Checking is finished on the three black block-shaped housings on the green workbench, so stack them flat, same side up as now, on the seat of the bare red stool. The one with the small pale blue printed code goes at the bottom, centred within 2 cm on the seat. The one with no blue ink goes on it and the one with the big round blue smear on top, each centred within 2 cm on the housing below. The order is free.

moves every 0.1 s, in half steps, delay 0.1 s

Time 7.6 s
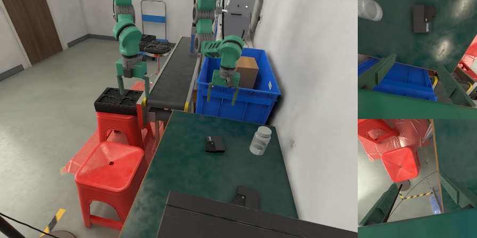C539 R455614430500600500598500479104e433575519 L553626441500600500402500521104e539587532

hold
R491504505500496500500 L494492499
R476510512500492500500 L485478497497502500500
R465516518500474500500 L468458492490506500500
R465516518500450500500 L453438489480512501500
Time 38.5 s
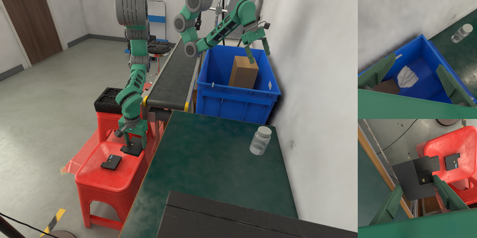C539 R454666405500600500404500529073e451605498 L609593495544582463417521448104e527605563

R418556554500496500500e547500539 Le500498500
R419560553500496500500
R424566552498496501500
R425570548500496503500
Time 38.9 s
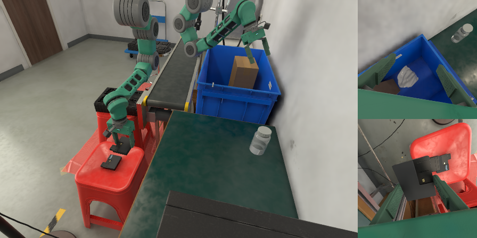C539 R438678416501600500404501526073e461604506 L609593496544582463417521448104e527605563

R430578544500496503500
R433580541501496502500
R438584540501496502500
R439588539500496503500
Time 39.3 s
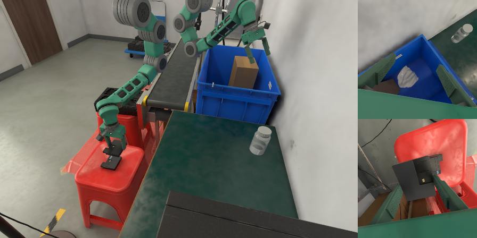C539 R423694425501600500403501523073e471605503 L609593495544582463417521448104e527605563

R445590534
R451588532
R462570523
R474548513500500500500
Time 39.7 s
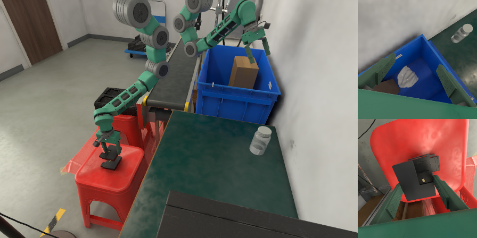C539 R413712432500600500402500522073e474609494 L609593495544582463417521448104e527605563

R487526506
hold
hold
hold
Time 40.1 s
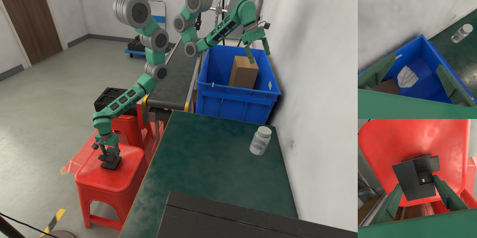C539 R411717433500600500402500522073e473611490 L609593495544582463417521448104e527605563

hold
hold
R500498500
hold
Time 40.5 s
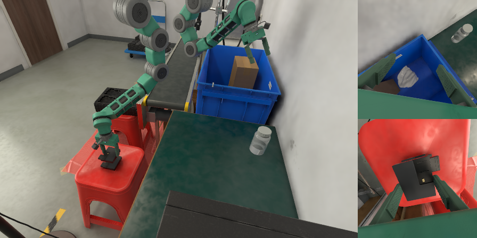C539 R411717433500600500402500522073e473611490 L609593495544582463417521448104e527605563

R500498500
hold
hold
hold
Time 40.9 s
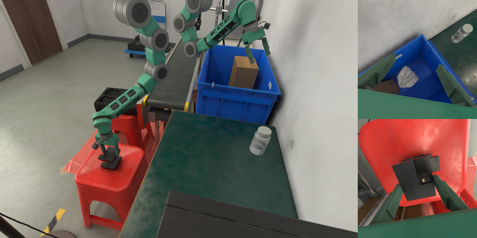C539 R411716433500600500402500522073e473611490 L609593495544582463417521448104e527605563

R500516500
R500534500
R500548500
R499550498
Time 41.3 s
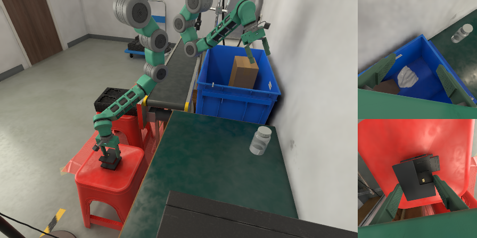C539 R411721433500600500402500522073e472612489 L609593495544582463417521448104e527605563

R500542500
R500528500498500501531
hold
R501504502
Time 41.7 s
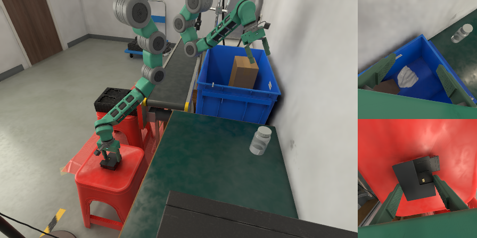C539 R411729433500600500402500522073e469614487 L609593495544582463417521448104e527605563

hold
hold
hold
hold
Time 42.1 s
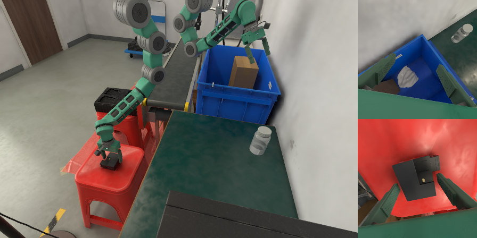C539 R411729433500600500402500522097e469614487 L609593495544582463417521448104e527605563

hold
hold
hold
R500482500
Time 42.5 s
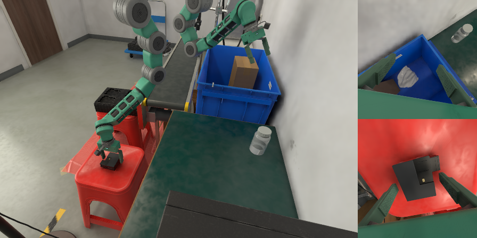C539 R411729433500600500402500522104e469614487 L609593495544582463417521448104e527605563

R500460500
R503432495
R511412488502498499500
R524402475502496499500
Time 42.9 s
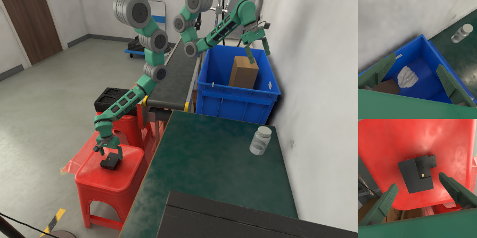C539 R411719433500600499402500522104e472612490 L609593495544582463417521448104e527605563

R535404464500492500500
R543408455500486500500
R548410451500482500500
R551414448502482499500
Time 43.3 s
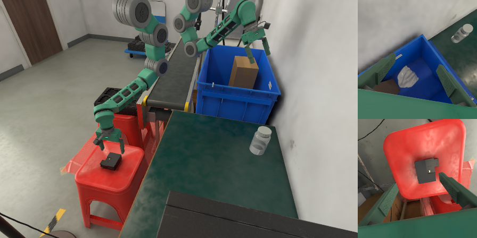C539 R418699425499600500401499515104e473608497 L609593495544582463417521448104e527605563

R554416446500482497500
R557420440500480497500
R560426438500480500500
R562430434500480500500
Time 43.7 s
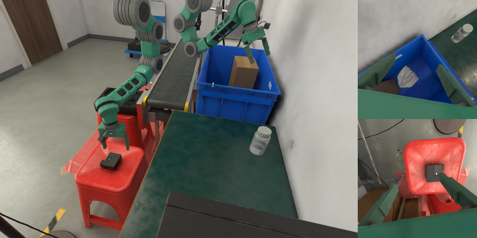C539 R429682414500600500400500501104e466606501 L609593495544582463417521448104e527605563

R565436434500480497500
R568440429500480497500
R570446428502482499500
R572452426500482500500
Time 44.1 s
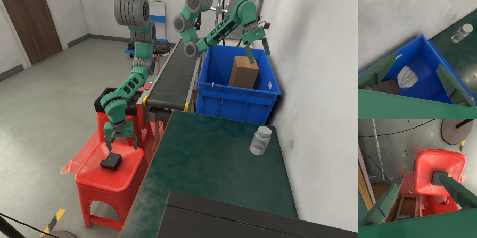C539 R443669400500600500401500488104e456608496 L609593495544582463417521448104e527605563

R573456425499480498500
R575462424500480497500
R575466424502480499500
R575470421500480500500
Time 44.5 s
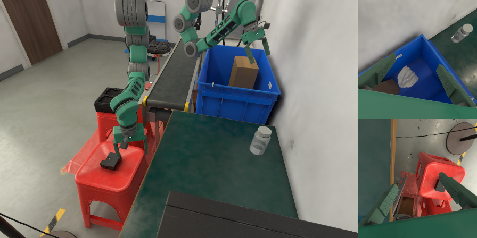C539 R458661385500600500403500474104e452609481 L609593496544582463417521448104e527605563

R576476420499482498500
R578482421499482498500
R578484421499482498500
R576488420499480498500
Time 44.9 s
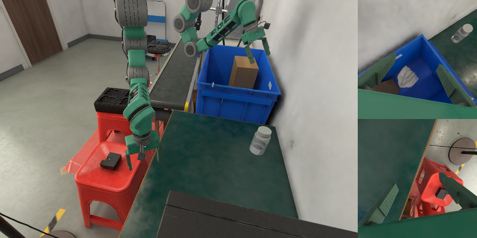C539 R474656369500600500408500461104e454609462 L609593495544582463417521448104e527605563

R576492420499480498500
R576496420500480500500
R578498418500482500500
R580500417497482500500
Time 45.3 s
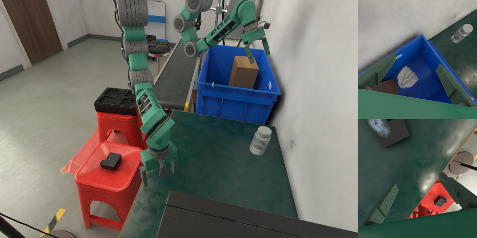C539 R490655352500600501414500449104e461604444 L609593495544582463417521448104e527605563

R578500418497484500500
R575500421499488498500
R570500425499492498500
R554500440
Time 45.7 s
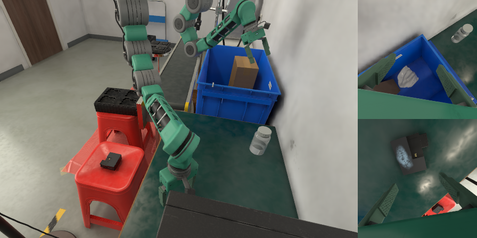C539 R506654336500600501420500440104e470595425 L609592495544582463417521448104e527605563

R538502458
R518504480
R505502493
hold
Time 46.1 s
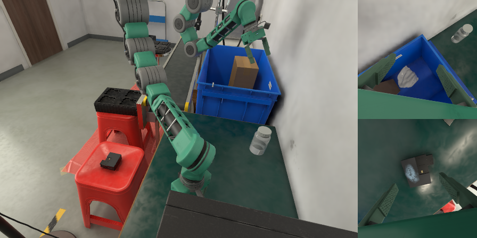C539 R513654329499600501420500439104e476587415 L609592495544582463417521448104e527605563

hold
hold
R499518498
R499536498
